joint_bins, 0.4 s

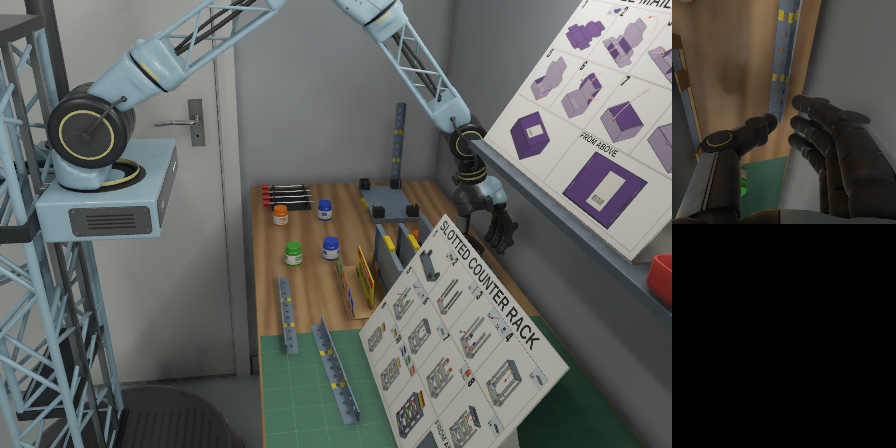R joints -2 49 -3 91 10 21 -14, 883 -4 893, 33 1 -94, 94 9 33, 16, tips 0 -21 176, 30 18 178, 0 19 178, -30 18 178. Torso joints 549. Base. Camera 349 -1068 1509, 15 88 -45, 99 -15 3

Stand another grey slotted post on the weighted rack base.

135 133 128 125 132 125 132 28 128 128 128 128 128 128 128 128 128 128 128 128 128 128 128 128
